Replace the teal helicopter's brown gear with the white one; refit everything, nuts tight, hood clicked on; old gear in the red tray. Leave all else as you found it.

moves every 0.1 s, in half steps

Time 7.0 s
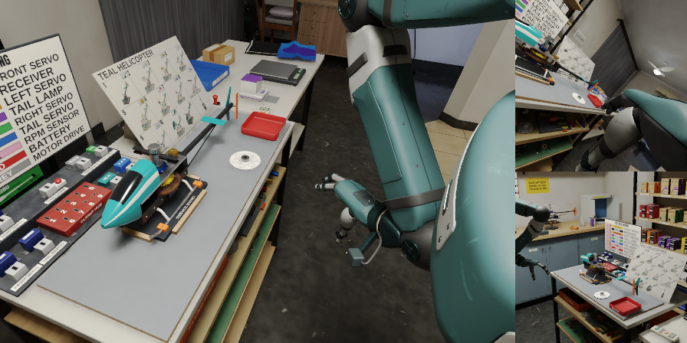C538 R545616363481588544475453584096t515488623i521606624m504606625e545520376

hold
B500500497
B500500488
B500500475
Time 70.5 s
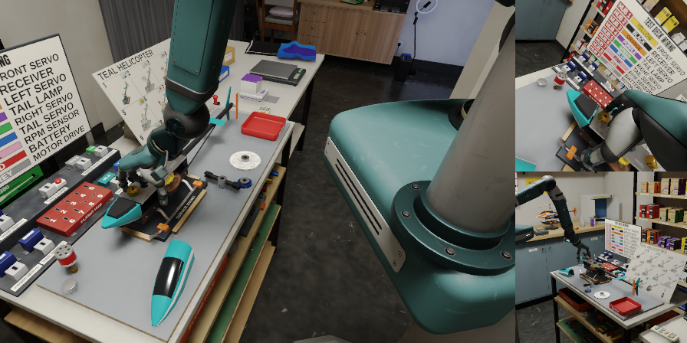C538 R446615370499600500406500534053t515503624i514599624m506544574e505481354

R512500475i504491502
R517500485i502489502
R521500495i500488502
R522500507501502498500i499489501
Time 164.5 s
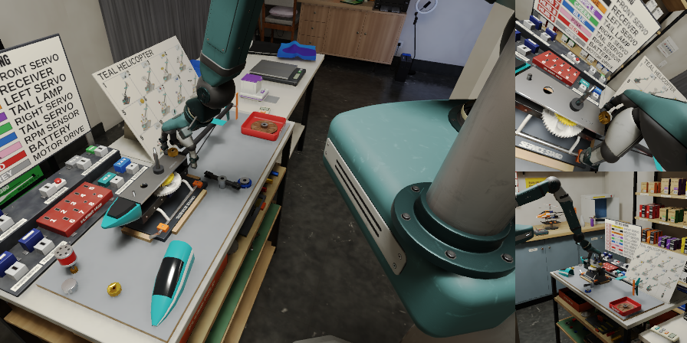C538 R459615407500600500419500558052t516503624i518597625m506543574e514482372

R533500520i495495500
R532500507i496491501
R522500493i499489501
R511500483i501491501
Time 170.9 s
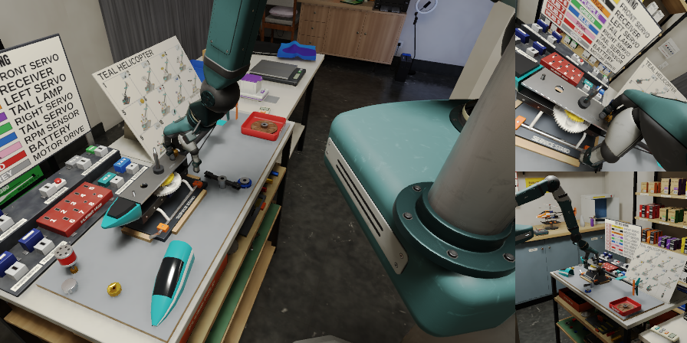C538 R460615402500600500417500556046t516503624i516585626m506543574e514481370

R484500506500498500500i501507499
R492500512500502500500i500504500
R501498520500504500500i499503500
R506498526500506500500i498503500
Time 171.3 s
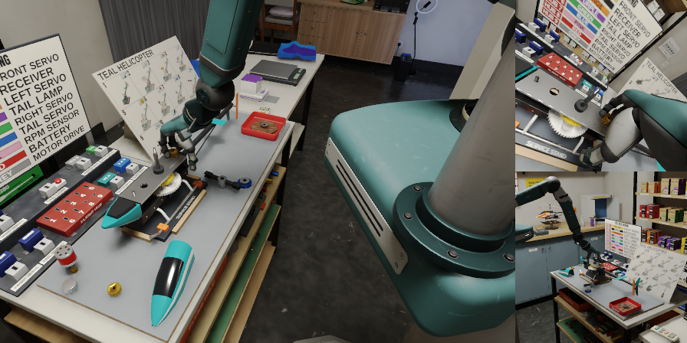C538 R458615404500600500418500557048t515503624i518590626m506543574e514482371

R509500523
R510500517i497501499
Ri497497499
Ri496494500
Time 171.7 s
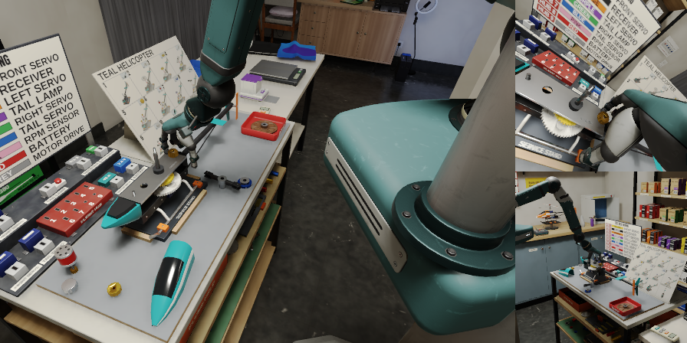C538 R459615407500600500418500558052t515503624i517597624m506543574e514482372

Ri496492500
Ri496491501
R511500505i497490501
R514500507500504500500i498489501
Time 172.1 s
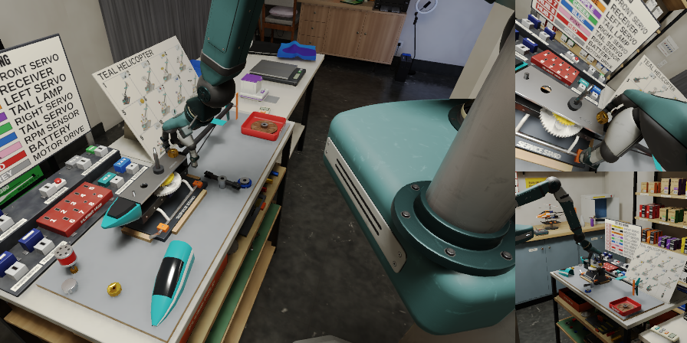C538 R459615407500600500419500558051t515503624i514597624m506543574e514482372

R518500510i499487501
R519500508i500486501
R519500504500502500500i501486501
R517500500500502500500i502486501
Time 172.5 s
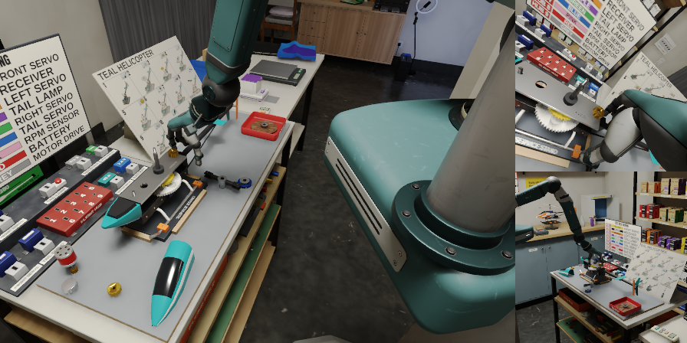C538 R462615409500600500420500560048t515503624i512591624m506543574e515482373

R517500497500502500500
R514500493i503491501
R510498490i503495501
R505498489i502500501
